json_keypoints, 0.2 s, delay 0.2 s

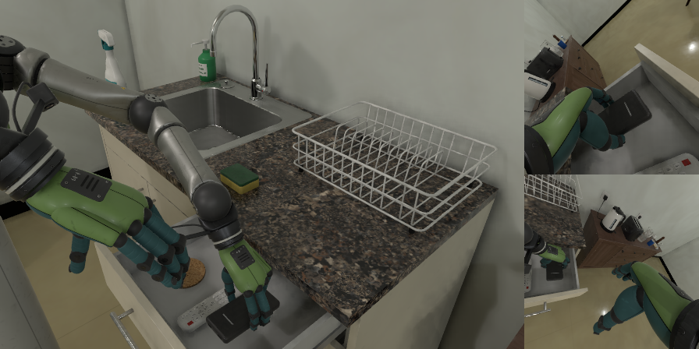R 536 -310 409, 0 0 -100, 100 9 0, 96, tips 15 -12 123, 21 106 124, 4 106 125, -13 107 122, -28 104 102. L 638 -115 100, 0 -1 -100, -72 70 -1, 62, tips 16 -10 125, 24 -87 126, 7 -87 125, -10 -42 56, -22 -42 51. Camera 715 -627 738, -7 84 -53, 100 8 0
{"right": {"points": [536.3, -309.8, 529.0, 478.4, -314.9, 409.1, 594.0, -304.7, 409.0], "thumb": [14.9, -12.0, 123.1], "index": [21.1, 105.6, 124.2], "middle": [3.9, 106.3, 125.3], "ring": [-12.5, 106.7, 121.6], "little": [-28.1, 104.3, 102.2]}, "left": {"points": [638.0, -113.8, 219.8, 608.7, -86.4, 99.4, 667.8, -143.8, 100.1], "thumb": [15.5, -9.9, 124.5], "index": [23.9, -87.2, 125.8], "middle": [6.6, -87.4, 124.9], "ring": [-10.0, -42.2, 56.0], "little": [-21.9, -41.8, 50.7]}}

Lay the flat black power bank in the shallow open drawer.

{"right": {"points": [536.0, -310.3, 529.0, 478.2, -315.3, 409.0, 593.7, -305.1, 409.0]}, "left": {"points": [637.7, -113.1, 151.4, 614.0, -91.2, 31.0, 662.4, -138.1, 31.8], "thumb": [16.9, -34.7, 120.7], "index": [23.1, -75.2, 125.3], "middle": [6.0, -75.2, 123.2], "ring": [-10.5, -41.7, 56.7], "little": [-21.5, -41.9, 50.5]}}
